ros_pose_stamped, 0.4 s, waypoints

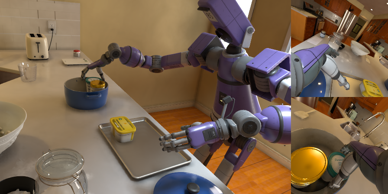R 567 -514 113, 4 -3 -100, 83 -56 5, 96, tips 15 -16 121, 21 110 122, 4 110 124, -12 111 120. L 524 239 193, 29 -81 -50, -94 -34 0, 96, tips 15 12 123, 21 -106 124, 4 -106 125, -13 -107 122. Camera 954 746 588, -48 -79 -39, -87 47 11
right_pose: {position: {x: 0.5675, y: -0.5136, z: 0.1134}, orientation: {x: 0.883, y: 0.468, z: 0.012, w: 0.023}}
right_gripper: {position: 0.0960}
right_thumb: {thumb_x: 0.0149, thumb_y: -0.0161, thumb_z: 0.1207}
right_index: {index_x: 0.0209, index_y: 0.1100, index_z: 0.1217}
right_middle: {middle_x: 0.0037, middle_y: 0.1103, middle_z: 0.1236}
right_ring: {ring_x: -0.0123, ring_y: 0.1109, ring_z: 0.1195}
left_pose: {position: {x: 0.5242, y: 0.2390, z: 0.1927}, orientation: {x: 0.710, y: -0.496, z: 0.408, w: 0.288}}
left_gripper: {position: 0.0960}
left_thumb: {thumb_x: 0.0151, thumb_y: 0.0120, thumb_z: 0.1231}
left_index: {index_x: 0.0211, index_y: -0.1057, index_z: 0.1242}
left_middle: {middle_x: 0.0040, middle_y: -0.1062, middle_z: 0.1253}
left_ring: {ring_x: -0.0125, ring_y: -0.1069, ring_z: 0.1215}

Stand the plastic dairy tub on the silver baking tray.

right_pose: {position: {x: 0.5674, y: -0.5138, z: 0.1136}, orientation: {x: 0.883, y: 0.468, z: 0.012, w: 0.023}}
right_gripper: {position: 0.0901}
right_thumb: {thumb_x: 0.0149, thumb_y: -0.0054, thumb_z: 0.1245}
right_index: {index_x: 0.0209, index_y: 0.0982, index_z: 0.1256}
right_middle: {middle_x: 0.0037, middle_y: 0.0976, middle_z: 0.1253}
right_ring: {ring_x: -0.0123, ring_y: 0.0987, ring_z: 0.1218}
left_pose: {position: {x: 0.5242, y: 0.2392, z: 0.1929}, orientation: {x: 0.710, y: -0.496, z: 0.408, w: 0.288}}
